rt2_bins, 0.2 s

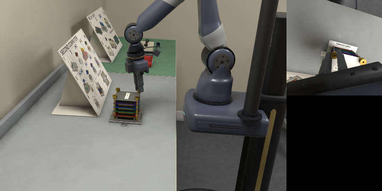R 361 54 111, -14 1 -99, -51 85 8, 16. Base. Camera 263 1322 605, 6 -92 -38, -100 -8 4

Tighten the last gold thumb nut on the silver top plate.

0 128 128 128 116 127 38 235 128 128 128
